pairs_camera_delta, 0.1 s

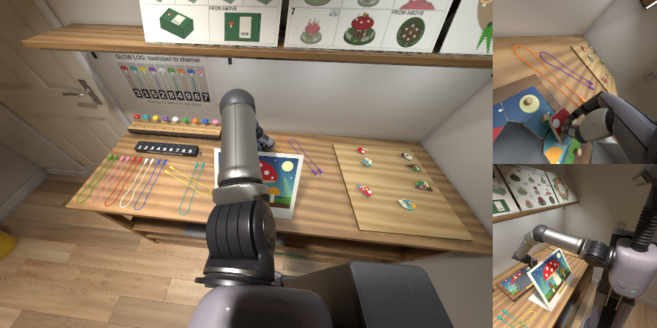R 100 -68 834, 0 61 79, 98 15 -12, 2, tips 14 29 105, 13 49 106, 6 37 55, -8 35 49. Base. Head -85 52. Camera 682, 0 -61 -79

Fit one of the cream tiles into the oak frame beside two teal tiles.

position x=+0 y=+0 z=+0 rotation rx=+0.0 ry=+0.0 rz=+0.0 grip=-2 thumb thumb_x=+1 thumb_y=+8 thumb_z=-2 index index_x=+1 index_y=-8 index_z=-3 middle middle_x=+0 middle_y=+0 middle_z=+1 ring ring_x=+0 ring_y=+0 ring_z=+0 | base forward=+47 left=-9 turn_left=+0.0
